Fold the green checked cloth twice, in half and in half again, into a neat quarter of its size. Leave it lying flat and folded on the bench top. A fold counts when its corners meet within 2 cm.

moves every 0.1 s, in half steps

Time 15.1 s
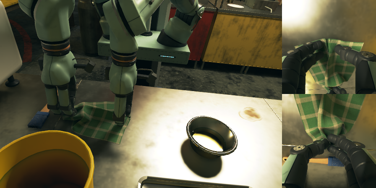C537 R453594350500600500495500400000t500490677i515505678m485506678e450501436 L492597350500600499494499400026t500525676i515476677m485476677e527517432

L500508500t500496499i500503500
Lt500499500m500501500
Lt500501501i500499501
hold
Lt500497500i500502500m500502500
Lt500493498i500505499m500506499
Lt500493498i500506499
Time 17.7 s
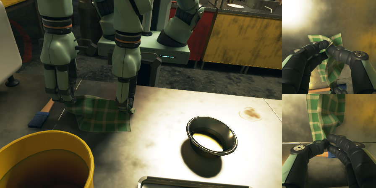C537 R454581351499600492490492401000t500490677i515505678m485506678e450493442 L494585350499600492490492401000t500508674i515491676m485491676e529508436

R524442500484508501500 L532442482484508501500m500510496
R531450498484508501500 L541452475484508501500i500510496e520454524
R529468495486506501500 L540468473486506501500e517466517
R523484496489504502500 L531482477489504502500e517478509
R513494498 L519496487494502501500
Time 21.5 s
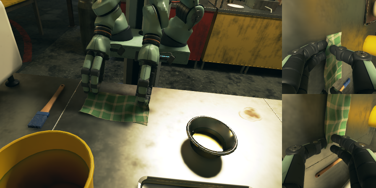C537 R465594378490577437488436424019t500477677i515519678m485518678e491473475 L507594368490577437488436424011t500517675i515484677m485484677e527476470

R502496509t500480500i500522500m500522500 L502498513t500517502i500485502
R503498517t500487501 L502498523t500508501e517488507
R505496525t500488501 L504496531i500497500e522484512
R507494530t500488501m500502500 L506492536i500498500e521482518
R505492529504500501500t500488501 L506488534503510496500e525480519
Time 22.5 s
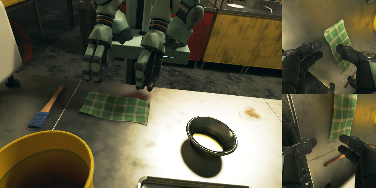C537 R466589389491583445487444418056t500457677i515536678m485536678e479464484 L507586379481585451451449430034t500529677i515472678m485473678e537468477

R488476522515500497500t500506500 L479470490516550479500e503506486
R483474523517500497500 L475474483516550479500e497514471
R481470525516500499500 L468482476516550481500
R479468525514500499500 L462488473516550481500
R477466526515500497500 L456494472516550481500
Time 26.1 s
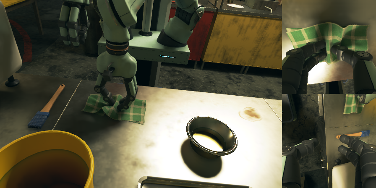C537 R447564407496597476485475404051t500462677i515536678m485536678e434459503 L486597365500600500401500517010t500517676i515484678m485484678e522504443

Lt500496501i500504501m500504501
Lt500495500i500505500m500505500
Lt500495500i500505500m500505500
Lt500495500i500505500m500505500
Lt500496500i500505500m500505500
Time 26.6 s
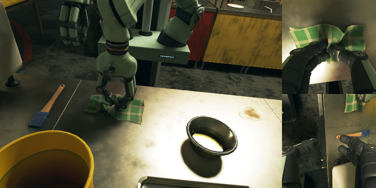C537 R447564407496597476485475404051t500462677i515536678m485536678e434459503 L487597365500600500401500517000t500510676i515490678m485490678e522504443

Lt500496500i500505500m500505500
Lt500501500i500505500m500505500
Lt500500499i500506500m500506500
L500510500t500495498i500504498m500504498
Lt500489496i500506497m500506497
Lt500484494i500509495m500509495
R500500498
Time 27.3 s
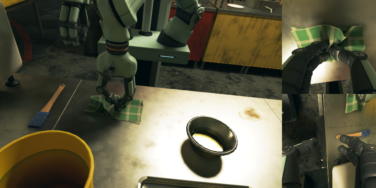C537 R447564407496597476485475404051t500462677i515536678m485536678e434459503 L487597364500600500401500517000t500510677i515493678m485493678e522504442

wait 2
L502508500
L502498500
L502486502502500502500
L500466502501500506500
L500446502500500510500
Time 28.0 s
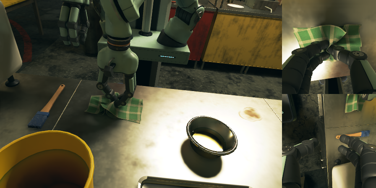C537 R447564407496597476485475404051t500462677i515536678m485536678e434459503 L486592365497600500402497517000t500509677i515492678m485492678e523502443

L500438502502500513500
L500434502504500513500
L498434502503500515500
L496436499503500515500
L496448499503500515500
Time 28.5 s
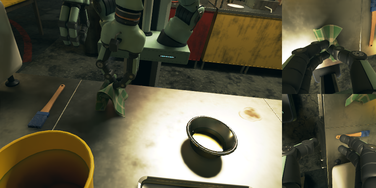C537 R448564407496597476485475404051t500462677i515536678m485536678e434459502 L486575365484599503403484517000t500509677i515492678m485492678e531495444

L496464497502500513500
L496480497501500508500
hold
hold
hold
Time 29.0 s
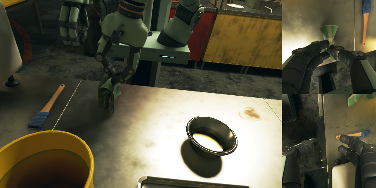C537 R447564407496597476485475404051t500462677i515536678m485536678e434459503 L485571365479598503404479517000t500509677i515492678m485492678e534494444

hold
hold
hold
hold
hold
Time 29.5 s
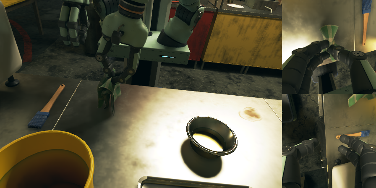C537 R447564407496597476485475404051t500462677i515536678m485536678e434459503 L485572365479598503404479517000t500509677i515492678m485492678e534494444

hold
hold
hold
hold
hold
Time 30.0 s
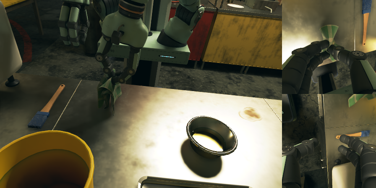C537 R447564407496597476485475404051t500462677i515536678m485536678e434459502 L485572365479598503404479517000t500509677i515492678m485492678e534494444

hold
hold
hold
L510506500501500504500
L523512498502500509500
L540522493504500513500
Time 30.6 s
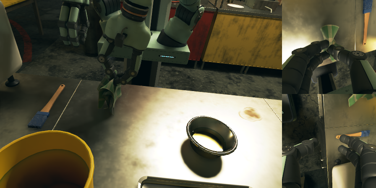C537 R447564407496597476485475404051t500462677i515536678m485536678e434459503 L486573365478597504404477517000t500509677i515492678m485492678e536493443

L550530491503500517500
L555536490503500519500
L555536490503500519500
L552538491504500521500
L552538491504500521500
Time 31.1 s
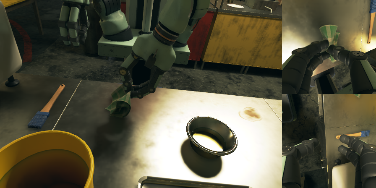C537 R447564407496597476485475404051t500462677i515536678m485536678e434459503 L500582362461592507409461516000t500509677i515492678m485492678e551492439

L552540491504500523500
L550540491504498523500
L550538491503498525500
L544534492503500525500
L534528494504500521500
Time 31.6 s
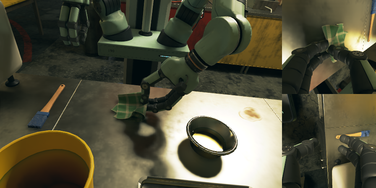C537 R447564407496597476485475404051t500462677i515536678m485536678e434459503 L511591360444583509419444514000t500509677i515492678m485492678e568498432

L521520498503500515500
L510508500501500508500
L504502501
hold
hold
hold
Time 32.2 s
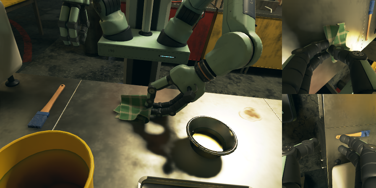C537 R448564407496597476485475404051t500462677i515536678m485536678e434459503 L515594360437577510424436513000t500509677i515492678m485492678e572500430

L502500500t500493496i500505497m500505497
L504498499t500504499i500495499m500495499
L506498499t500512500i500488500m500488500
L513498498t500514500i500487500m500487500
L521496498t500510501
L526486493499500494500m500496500
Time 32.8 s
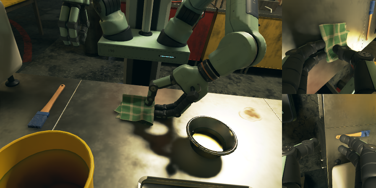C537 R447564407496597476485475404051t500462677i515536678m485536678e434459502 L518594359437577510424436513018t500522676i515481678m485481678e574500431

L524478490498500487500i500499500
L510464488497500481500
L499458482496500479500
L477460480496500479500
L463470481497500481500
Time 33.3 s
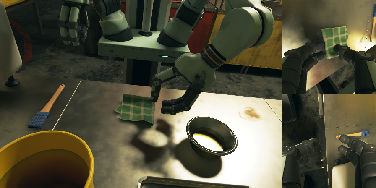C537 R448564407496597476485475404051t500462677i515536678m485536678e434459502 L520585355449586508415449514021t500523677i515479678m485480678e567497433

L450484485499500484500
L450496487499500486500
L457504488498500489500
L469506492497500493500
L484504497
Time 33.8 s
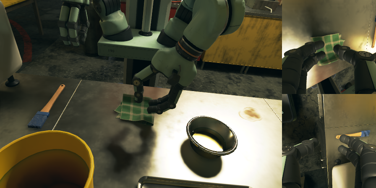C537 R447564407496597476485475404051t500462677i515536678m485536678e434459503 L510584352459591507410459515021t500523677i515480678m485480678e555500432

hold
hold
R516504481500496500500 L501500504
R532510459498490500500 L502500509502500502500
R546516439498484500500 L506502513501500504500
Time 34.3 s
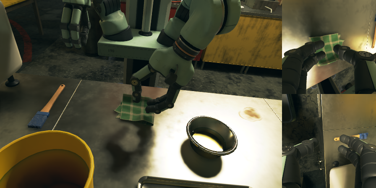C537 R451565403497597475488475404051t500462677i515536678m485536678e438459498 L508584353459591507410459515021t500523677i515480678m485480678e555500432

R554518429496480499500 L509504516
R559520425496478499500 L507504518501502504500
R559522423496476499500 L507504516501502504500
R559524423494474499500 L507508516501500504500
R559526425494474499500 L508510514501500504500
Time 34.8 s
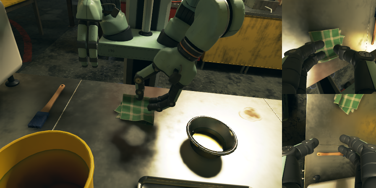C537 R466571383502596473508473404051t500462677i515536678m485536678e449464480 L510586357456589508412455515021t500523677i515480678m485480678e559496434

R557528425494474497500 L506510513501500506500
R557530423494472497500 L506512511501500506500
R557532425494470499500 L504516511501500504500
R556534427494468499500 L504518511501500504500
R554540429492468497500 L504520509501500506500
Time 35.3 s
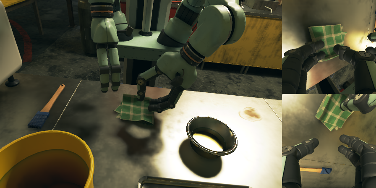C537 R481579364510595472532470410051t500462677i515536678m485536678e455475461 L512589360452587508414451515021t500523677i515480678m485480678e562495435

R549542432492468497500 L505522505501500506500
R538534446494472499500 L502520502501500506500
R527524464496480499500 L500516502501500504500
R513516482496490497500 L500512502
R505510495 L500510502
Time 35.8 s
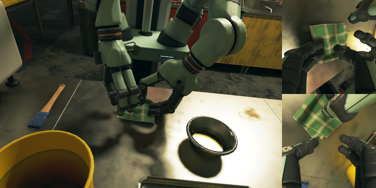C537 R490588351518594471549467420051t500462677i515536678m485536678e456485449 L512594361448585509416447514020t500523677i515480678m485480678e565497433

R500506500 L500506500
hold
Lt500499500
Li500499501
R500502500 Lm500499501
R500510498 L500502500
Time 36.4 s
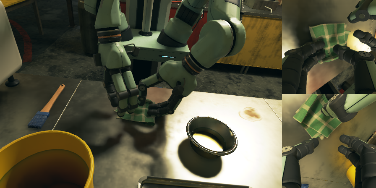C537 R490588351518594471549466420051t500462677i515536678m485536678e456485449 L512595361448585509416447514019t500522677i515480678m485480678e565497433

R502520498
R502524498 L500504500
R502522500 Li500498501
R500518500 L500504500
R500514500 Li500497501m500498501
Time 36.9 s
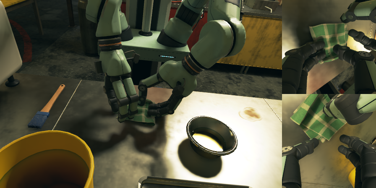C537 R491593351518594471549466420051t500462677i515536678m485536678e456487447 L512595361448585509416447514018t500522677i515481678m485481678e565497433

R500508500 Lm500497501
Rt500499500
hold
Li500496501
R500506498t500497501 Lm500496501
R501506496
R501504492
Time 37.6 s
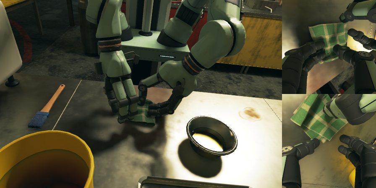C537 R491594351518594471549466420049t500465676i515536678m485536678e456488447 L512595361448585509416447514019t500522677i515480678m485480678e565497433

R500504490t500496501 Li500496500m500496501
R501504486
R503504486
R503506486 Li500496501m500496501
R503506486t500497501
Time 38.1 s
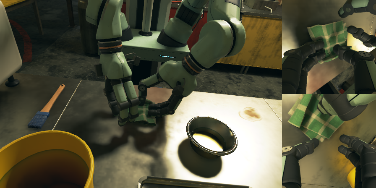C537 R491594348518594471549466420050t500463676i515536678m485536678e457490445 L512595361448585509416447514019t500522677i515479677m485480678e565497433

R503504484
R503504486
R505506487 Li500497502
R504506489 Lm500495502
R501506492
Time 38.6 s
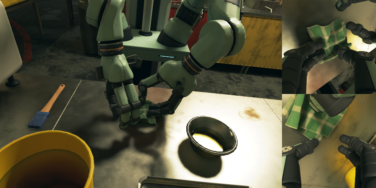C537 R492594345518594471549466420051t500462677i515536678m485536678e459492443 L512595361448585509416447514020t500522677i515479678m485480678e565497433

hold
R498506498t500498501
L500506500
hold
R500504498500500500500t500501500i500498500m500498500 L500504500
R500490500504506503500t500505500i500495500m500495500 L502498500
R501474504508512503500 L506490499
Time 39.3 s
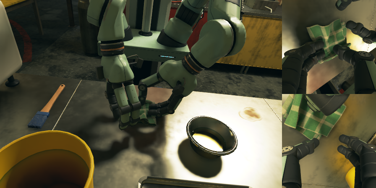C537 R492593344516595473547468418046t500465677i515533678m485533678e460492443 L512594361448585509416447514021t500522677i515478679m485478679e565497433

R503458515511518504500t500504499i500498500m500498500 L514478501m500496501
R503452525515524505500t500502500i500499500m500499500 L520468500i500500499m500499500
R506458536517528505500t500501500i500499500m500499500 L527464499i500502499m500502499
R508470544519528506500 L533466498m500504499
R507482550519528506500 L539468497i500502500
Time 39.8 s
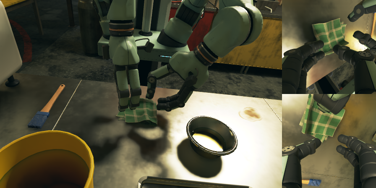C537 R494583353507598484528483406041t500468677i515531678m485531678e467489447 L519586360448585509416447514021t500522677i515478678m485478679e568494435

R509490552519528508500 L543470496
R509498550519526508500 L551472497
R510506545519526506500 L553474498
R506508534515522505500 L547480497
R506508521511516504500 L537488499
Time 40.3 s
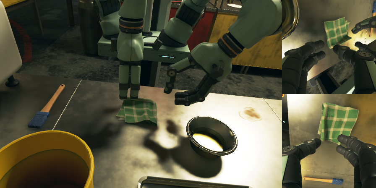C537 R495583365500600498506498400040t500468677i515531678m485530678e473487449 L532580360448585509416447514020t500522677i515479678m485479678e574491437

L520492500
R502502502
hold
hold
R503514505
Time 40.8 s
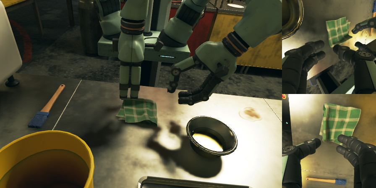C537 R496584366500600500504500400040t500468677i515531678m485530678e475488448 L533579360448585509416447514020t500522677i515479678m485479678e576491437

R506528511
R508542512500498500500
R506546509
R503542507500498500500
R501532504
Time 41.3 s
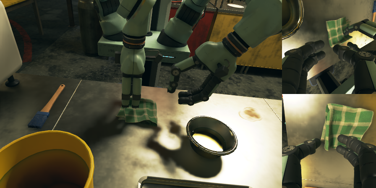C537 R497594368499600500506500400040t500468677i515531678m485530678e476490447 L533579360448585509416447514020t500522677i515479678m485479678e576491437

R502516500
R500506500
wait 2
Rt500502500i500499500m500499500
Rt500505500i500495500m500495500
Rt500505500
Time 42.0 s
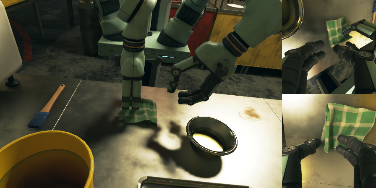C537 R497596368500600500506500400037t500470677i515529678m485529678e476490447 L533579360448585509416447514020t500522677i515479678m485479678e576491437

Rt500505500i500495500m500495500
Rt500505500i500495500m500495500
Rt500505500i500495500m500495500
Rt500505500i500495500m500495500
Rt500505500i500495500m500495500
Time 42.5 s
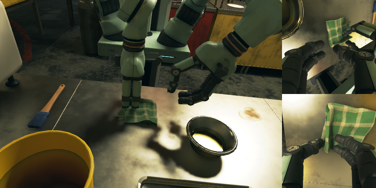C537 R497596368500600500506500400023t500477677i515523678m485522678e476490447 L533579360448585509416447514020t500522677i515479678m485479678e576491437

Rt500505500i500495500m500495500
Rt500505500i500495500m500495500
Rt500505500i500495500m500495500
Rt500505500i500495500m500495500
Rt500505500i500495500m500495500
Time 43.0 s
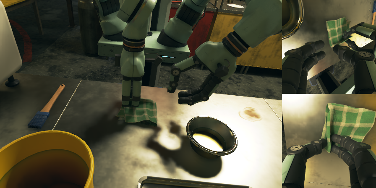C537 R497596368500600500506500400007t500485677i515515678m485515678e476490447 L533579360448585509416447514020t500522677i515479678m485479678e576491437

Rt500505500i500495500m500495500
Rt500505500i500495500m500495500
Rt500505500i500495500m500495500
Rt500505500i500495500m500495500
Rt500505500i500495500m500495500
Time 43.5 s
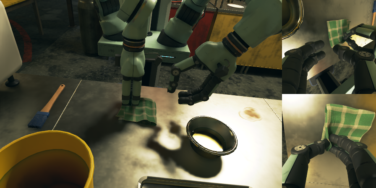C537 R497596368500600500506500400000t500491678i515509679m485509679e476490447 L533579360448585509416447514020t500522677i515479678m485479678e576491437

Ri500494499m500493499
Rt500506497i500495498m500495498
Rt500511495i500492496m500491496
Rt500514493i500489495m500489495
Rt500514494
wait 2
R502494502492502499500
R504488503484504501500
R503482507475506502500
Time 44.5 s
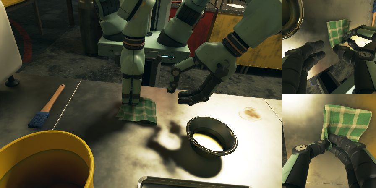C537 R497594368500600494504494400000t500492678i515508679m485508679e476487450 L533579360448585509416447514020t500522677i515479678m485479678e576491437

R504486509469510502500 L500500500
R504490511467512502500
R506492513465510502500
R504498513465510502500
R503502515465510502500
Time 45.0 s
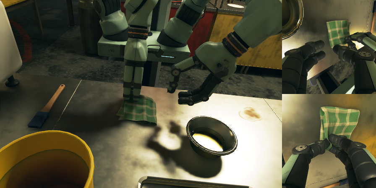C537 R498592370497594466496465406000t500492678i515508679m485508679e481476464 L533579359448585509416447514020t500522677i515479678m485479678e576492437

R504506513467510502500
R506508513467510502500
R504508511473508501500
R503506507480506500500
hold
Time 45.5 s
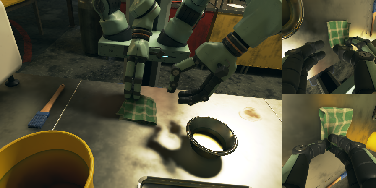C537 R499594373493582443489443419000t500492678i515508679m485508679e499475476 L533579360448585509416447514020t500522677i515479678m485479678e576491437

R500500500496502501500
hold
R500500502
hold
R498502498500498500500
